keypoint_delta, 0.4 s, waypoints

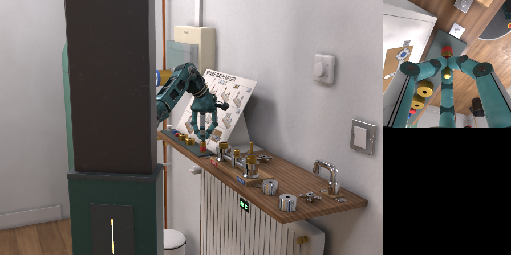R 46 436 1616, 0 100 0, -93 0 -37, 3, tips 0 -9 152, 8 4 152, -11 6 152. Base. Camera 1458, 0 24 97, 100 0 0

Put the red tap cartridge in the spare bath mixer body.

R503483495522500509478501491t500524483i470483474m531482474 B501500499
